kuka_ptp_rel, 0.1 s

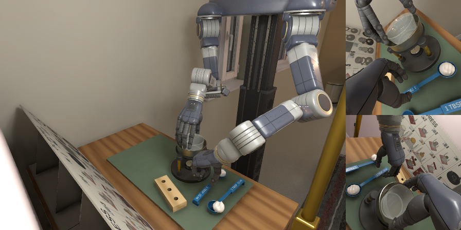R joints -56 21 27 93 -14 -74 4, 474 48 973, 2 -1 -100, 92 39 1, 93, tips 16 -7 125, 21 100 126, 4 103 126, -12 102 122, -27 100 104. L joints 34 45 -56 53 73 -76 -82, 538 167 894, 0 -1 -100, -11 99 -1, 28, tips 15 -26 125, 23 -69 125, 6 -69 125, -10 -40 66, -22 -39 59. Torso joints 716. Base. Camera 971 484 1364, -62 -67 -41, -73 68 -2

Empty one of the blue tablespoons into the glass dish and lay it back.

R: PTP_REL {A1 0.60, A2 0.28, A3 0.21, A4 1.28, A5 0.10, A6 -1.48, A7 -0.68}
R: GRIP(94.0)
R: SET_thumb({thumb_x -0.2, thumb_y -0.5, thumb_z -1.1})
L: PTP_REL {A1 -0.10, A2 -0.12, A3 -0.73, A4 -1.18, A5 0.63, A6 1.02, A7 -0.96}
L: GRIP(26.0)
